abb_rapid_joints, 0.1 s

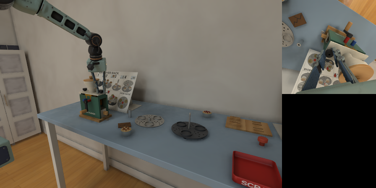R joints 11 21 -5 96 16 54 -60, 561 -86 191, 22 14 -96, -58 82 -1, 25. Torso joints 349. Base. Camera -81 -690 373, 86 45 -25, 46 -89 -2
MoveAbsJ [11.0,20.8,-5.1,96.1,16.4,54.1,-59.6], vmax, fine, tool0;
g_MoveTo 25.1;
Set_torso [348.8];
Set_base [0.0,0.0,0.0];

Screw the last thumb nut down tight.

MoveAbsJ [14.3,23.1,-2.5,92.6,17.2,58.3,-71.1], vmax, fine, tool0;
g_MoveTo 40.1;
Set_base [0.1,-0.2,0.0];
